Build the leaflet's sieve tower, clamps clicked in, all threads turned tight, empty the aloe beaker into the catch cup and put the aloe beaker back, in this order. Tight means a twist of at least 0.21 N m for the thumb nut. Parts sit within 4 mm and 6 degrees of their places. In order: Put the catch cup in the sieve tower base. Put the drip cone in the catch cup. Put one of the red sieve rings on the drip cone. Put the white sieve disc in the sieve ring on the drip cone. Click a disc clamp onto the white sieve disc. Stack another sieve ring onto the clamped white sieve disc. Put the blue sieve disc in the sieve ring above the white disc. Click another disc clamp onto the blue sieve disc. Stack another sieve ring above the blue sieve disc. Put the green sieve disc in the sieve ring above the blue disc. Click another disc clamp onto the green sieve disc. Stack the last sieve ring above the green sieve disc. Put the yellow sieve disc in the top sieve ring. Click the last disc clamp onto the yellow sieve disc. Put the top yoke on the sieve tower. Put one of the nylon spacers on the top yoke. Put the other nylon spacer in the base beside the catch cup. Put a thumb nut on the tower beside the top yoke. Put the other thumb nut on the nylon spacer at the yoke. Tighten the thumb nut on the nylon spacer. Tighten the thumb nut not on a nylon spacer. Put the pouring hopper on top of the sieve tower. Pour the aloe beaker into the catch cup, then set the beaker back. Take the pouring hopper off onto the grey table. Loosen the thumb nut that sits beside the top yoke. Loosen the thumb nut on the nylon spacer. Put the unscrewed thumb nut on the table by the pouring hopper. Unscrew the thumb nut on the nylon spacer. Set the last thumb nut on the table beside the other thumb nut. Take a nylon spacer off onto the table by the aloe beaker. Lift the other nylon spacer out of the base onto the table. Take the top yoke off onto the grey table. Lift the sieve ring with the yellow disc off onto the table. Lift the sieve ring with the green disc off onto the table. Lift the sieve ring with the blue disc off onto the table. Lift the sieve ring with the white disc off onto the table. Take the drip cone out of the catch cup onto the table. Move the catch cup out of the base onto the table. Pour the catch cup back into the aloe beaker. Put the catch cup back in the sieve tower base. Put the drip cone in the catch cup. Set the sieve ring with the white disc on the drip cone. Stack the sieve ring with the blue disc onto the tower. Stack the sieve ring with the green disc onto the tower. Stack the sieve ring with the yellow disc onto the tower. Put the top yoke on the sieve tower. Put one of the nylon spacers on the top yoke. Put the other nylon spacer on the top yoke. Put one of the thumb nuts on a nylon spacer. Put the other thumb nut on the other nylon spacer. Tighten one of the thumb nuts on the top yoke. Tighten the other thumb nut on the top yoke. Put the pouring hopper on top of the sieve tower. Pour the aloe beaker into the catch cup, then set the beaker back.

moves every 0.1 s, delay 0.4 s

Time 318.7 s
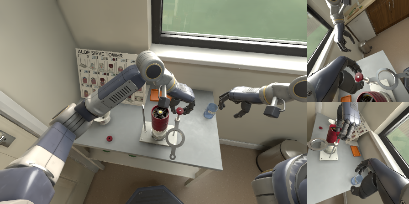C551 R574609330500600500434500575044t515517624i524576625m506576625r490540566l478539560e624565242 L524606328500600500400500490023t515473624i524436625m507434625r490460558l479459553e434590305 E495552

Lt504467486i497519493m500517493
Lt503469488i498518494r500499499
Lt503471489i498517494m500515494r500499499
L499500499500498500500t503474490i498515495m499514495
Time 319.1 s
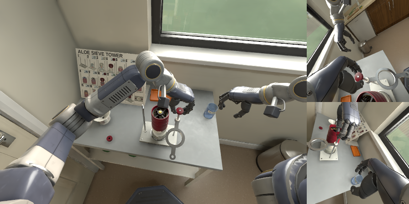C551 R574609330500600500434500575044t515517624i524576625m506576625r490540566l478539560e624565242 L524606328500600500400500491021t515471624i524436625m506435625r490458558l478459552e434590305 E495552

L499500499500491500500t502477492i497512496m499512496l500499499
L499500499500482500500t502480494i497511497m499510497
L499500499500477500500t502482495i498510497
L499500499500477500500t502483495i498510497m500509496
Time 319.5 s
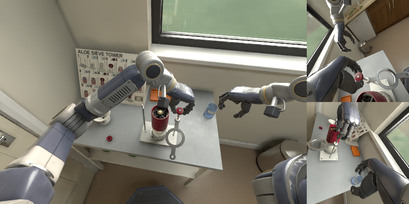C551 R574609330500600500434500575044t515517624i524576625m506576625r490540566l478539560e624565242 L524606328500600499400500490021t515471624i525437625m507435625r490457556l478459551e434590305 E495552

L499500500500477500500t502484495
L499500499500478500500i498509497m500509497e503499501
L499500499501486500500t502482495i498510497m500509497
Lt503475491i498513495m500512495
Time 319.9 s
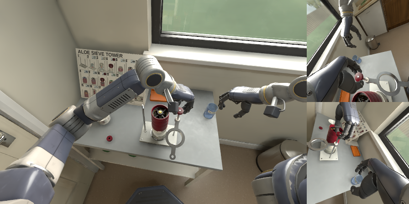C551 R574609330500600500434500575044t515517624i524576625m506576625r490540566l478539560e624565242 L524606328500600499407500464021t515472624i524437626m506434625r490457556l478458551e433592304 E495552

Li498514495
Lt503472489i497515495m499514494
L498500499500499500500t503474491i497514496m499513495
L499500499500490500500t503472490i497515495m499514495
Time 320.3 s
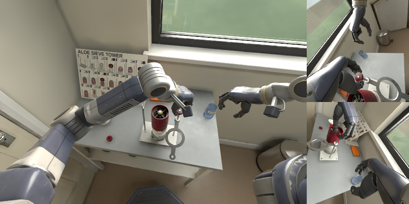C551 R574609330500600500434500575044t515517624i524576625m506576625r490540566l478539560e624565242 L524606328500600500419500442022t515472624i524437626m506435625r490457556l478458551e434592304 E495552

L499500500500480500500t503470489i497517494m500515494
L499500500500475500500t503469488
L499500499500476500500t503472489i498516494m500514494
L498500499500485500500t503474491i498514495m499513495
